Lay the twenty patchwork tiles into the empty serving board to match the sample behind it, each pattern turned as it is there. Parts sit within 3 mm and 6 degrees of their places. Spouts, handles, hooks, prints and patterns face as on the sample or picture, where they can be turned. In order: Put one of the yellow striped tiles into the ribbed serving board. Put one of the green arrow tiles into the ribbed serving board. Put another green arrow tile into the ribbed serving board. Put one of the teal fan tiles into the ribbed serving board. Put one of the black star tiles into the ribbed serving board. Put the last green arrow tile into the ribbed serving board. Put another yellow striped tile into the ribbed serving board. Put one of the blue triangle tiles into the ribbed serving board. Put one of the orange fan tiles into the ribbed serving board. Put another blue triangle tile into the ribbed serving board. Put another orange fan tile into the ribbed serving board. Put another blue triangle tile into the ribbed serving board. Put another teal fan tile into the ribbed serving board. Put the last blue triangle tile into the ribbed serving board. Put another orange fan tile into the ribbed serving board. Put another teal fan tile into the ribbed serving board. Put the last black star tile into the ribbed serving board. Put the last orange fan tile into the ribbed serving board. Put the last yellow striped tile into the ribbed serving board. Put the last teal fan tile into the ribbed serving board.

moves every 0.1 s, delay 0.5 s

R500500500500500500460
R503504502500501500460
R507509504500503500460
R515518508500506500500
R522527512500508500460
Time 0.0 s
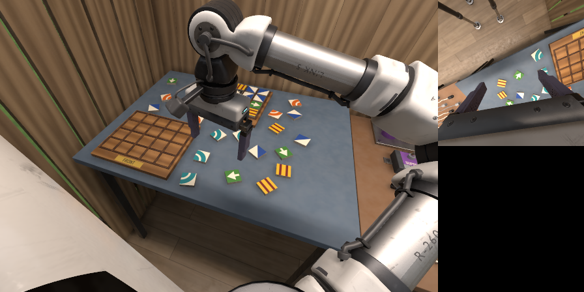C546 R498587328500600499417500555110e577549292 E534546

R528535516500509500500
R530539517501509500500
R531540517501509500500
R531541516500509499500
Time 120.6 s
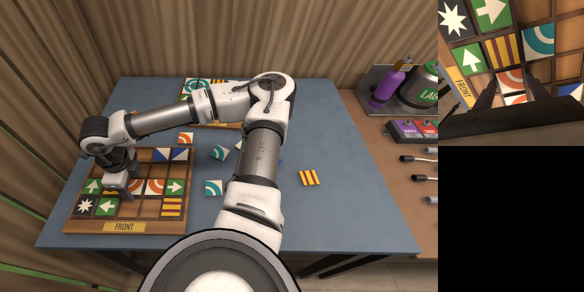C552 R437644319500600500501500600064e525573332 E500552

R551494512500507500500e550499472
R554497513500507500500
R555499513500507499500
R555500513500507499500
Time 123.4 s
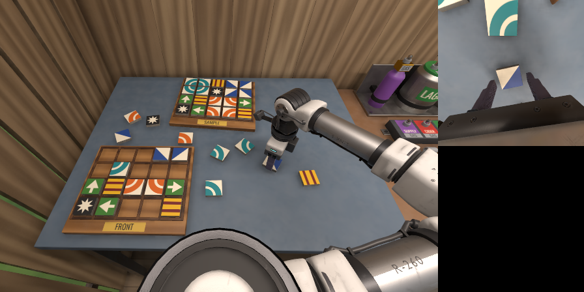C552 R542646344500600501553499585064e587573267 E500552

hold
hold
R500500500
hold
hold
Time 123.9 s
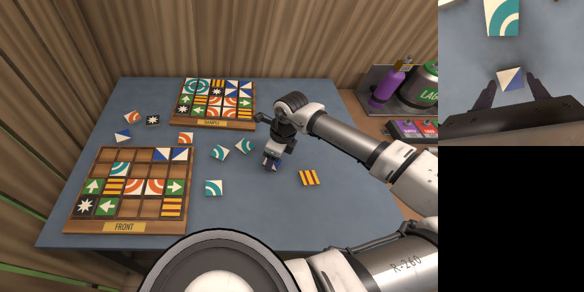C552 R541649344500600500553499585064e587575267 E500552

R500500500500500500460
R500500500500500500460
R500500500500500500460
R500500500500500500460
R500500500500500500490
R500500500500500500490
R500496500500500500490
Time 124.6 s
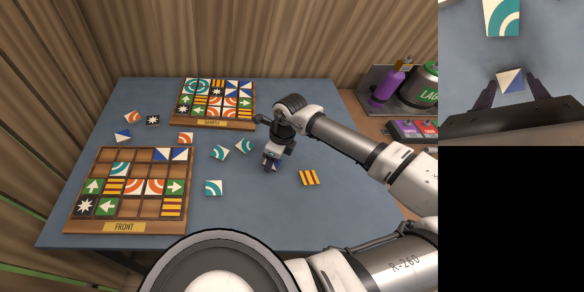C552 R541650344500600500553499585059e587575267 E500552

R500488500e500497499
R496480499500502500500e500493499
R489475498500506501500
R479476497500510501500
R467480497500513500500
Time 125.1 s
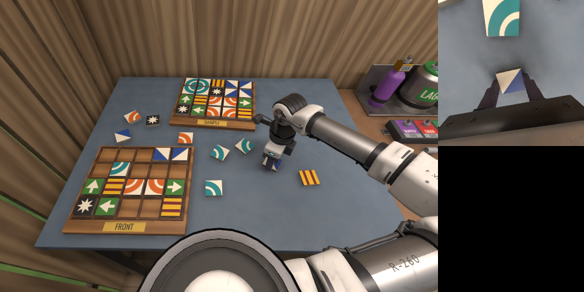C552 R541650344500600500553499585049e587575267 E500552

R456485496500515500500
R446490494500515500500
R442494493500516501500
R440497493500516501500
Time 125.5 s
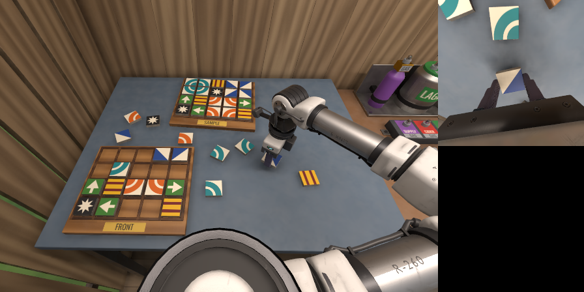C552 R537641344500600501559500580049e586571268 E500552

R440499494500516501500
R440500494500516500500
R440500493500516501500e472501545
R440500493500516501500e468502545
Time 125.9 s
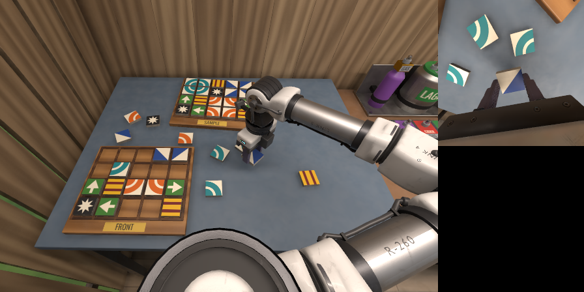C552 R521636342500600500573499568049e584568275 E500552

R440500493500516501500e463501545
R440500493500516501500e459500544
R442500494500516501500e456501541
R445502494500516501500
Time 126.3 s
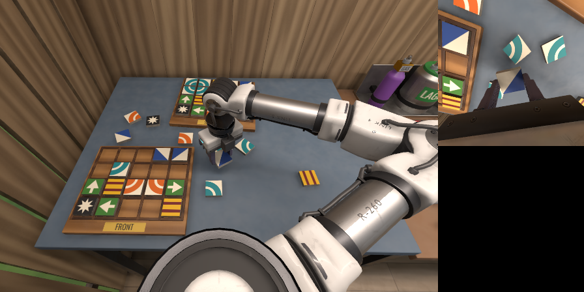C552 R494636339501600500588500548049e573566296 E500552

R453504494500516501500
R462505495500516501500
R473506497500514500500
R483507498500512500500
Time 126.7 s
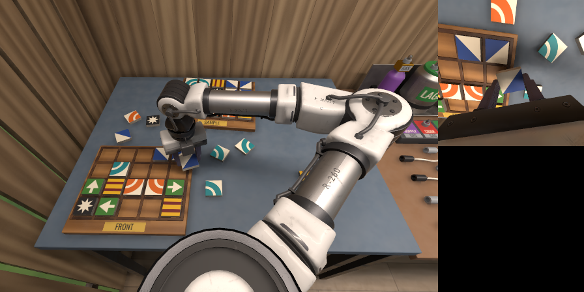C552 R470636336500600500596500528049e557567314 E500552

R492507499500508500500
R497506500
R499504501
hold
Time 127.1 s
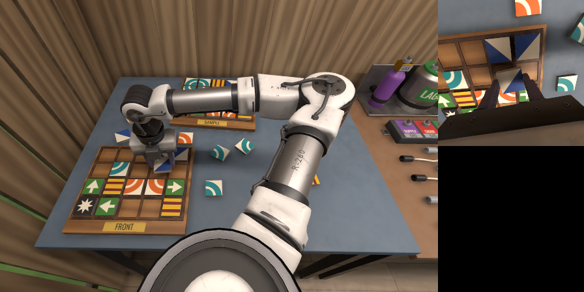C552 R454638334500600500600500506049e543567324 E500552

R500501500
hold
hold
hold
